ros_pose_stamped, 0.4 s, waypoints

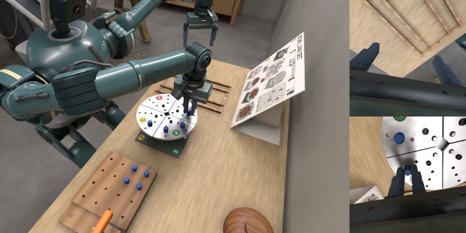R 470 28 129, 0 0 -100, -100 0 0, 14. L 380 349 203, 0 1 -100, -84 -54 -1, 106. Base. Camera 592 -429 617, -24 62 -75, 91 40 5
right_pose: {position: {x: 0.4701, y: 0.0277, z: 0.1291}, orientation: {x: 0.708, y: -0.706, z: 0.001, w: 0.000}}
right_gripper: {position: 0.0145}
left_pose: {position: {x: 0.3804, y: 0.3487, z: 0.2033}, orientation: {x: -0.877, y: 0.481, z: 0.001, w: 0.004}}
left_gripper: {position: 0.1062}
base: {forward: 0.0000, left: 0.0000, turn_left: 0.000}

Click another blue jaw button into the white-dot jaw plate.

right_pose: {position: {x: 0.4701, y: 0.0274, z: 0.1128}, orientation: {x: 0.707, y: -0.707, z: 0.001, w: 0.001}}
right_gripper: {position: 0.0005}
left_pose: {position: {x: 0.3803, y: 0.3484, z: 0.2032}, orientation: {x: -0.877, y: 0.481, z: 0.001, w: 0.004}}
base: {forward: -0.0001, left: 0.0000, turn_left: 0.000}
